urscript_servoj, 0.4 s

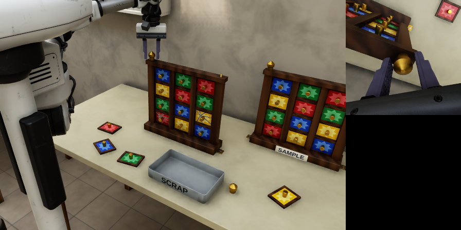R joints -51 108 86 74 -106 -99 -61, 817 126 330, 0 0 -100, -59 81 0, 36. Torso joints 650. Base. Camera -96 -553 697, 74 46 -49, 54 -84 2
servoj([-0.8895, 1.8902, 1.4936, 1.2845, -1.8576, -1.7331, -1.0574])
rq_move(172)
set_torso([0.650])
set_base([0.000, 0.000, 0.0000])

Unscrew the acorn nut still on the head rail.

servoj([-0.8824, 1.8500, 1.4402, 1.2795, -1.8039, -1.7754, -0.1632])
